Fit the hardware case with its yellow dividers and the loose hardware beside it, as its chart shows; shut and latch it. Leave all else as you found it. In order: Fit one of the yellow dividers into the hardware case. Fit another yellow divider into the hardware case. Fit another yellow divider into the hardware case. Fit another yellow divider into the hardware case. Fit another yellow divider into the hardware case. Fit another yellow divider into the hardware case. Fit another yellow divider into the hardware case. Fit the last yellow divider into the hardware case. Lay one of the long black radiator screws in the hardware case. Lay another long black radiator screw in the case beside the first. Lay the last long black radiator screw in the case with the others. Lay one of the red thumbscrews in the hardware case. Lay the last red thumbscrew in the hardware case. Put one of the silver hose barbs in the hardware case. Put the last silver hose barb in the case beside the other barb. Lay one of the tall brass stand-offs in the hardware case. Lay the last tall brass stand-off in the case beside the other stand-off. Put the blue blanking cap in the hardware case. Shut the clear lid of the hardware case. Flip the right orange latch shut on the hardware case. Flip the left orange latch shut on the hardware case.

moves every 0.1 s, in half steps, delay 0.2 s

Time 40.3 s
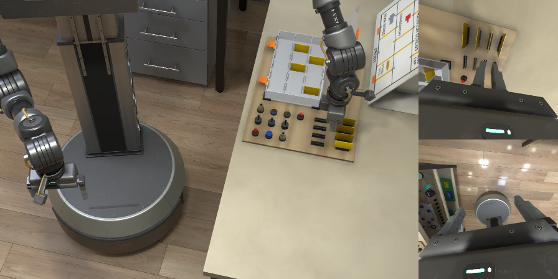C555 R406850449500600500400500492110e368819513 L594868519504600499478500402015e567757559

L514520488
hold
L503502500
hold
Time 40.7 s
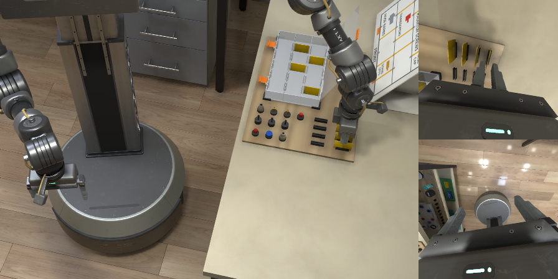C555 R406850449500600500400500492110e368819513 L601872512505600499478500402015e563764548

hold
L500508500
L500516500
L500526500
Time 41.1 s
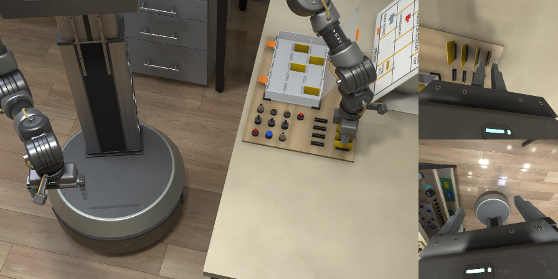C555 R406850449500600500400500492110e368819513 L601872512505600499478500402015e563764548

L500532500
L500528500
L499518499
L500508500
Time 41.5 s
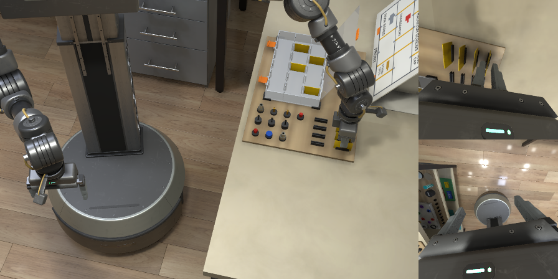C555 R406850449500600500400500492110e368819513 L601877512505600499478500402015e561770544

hold
hold
L500498500500500500485
hold
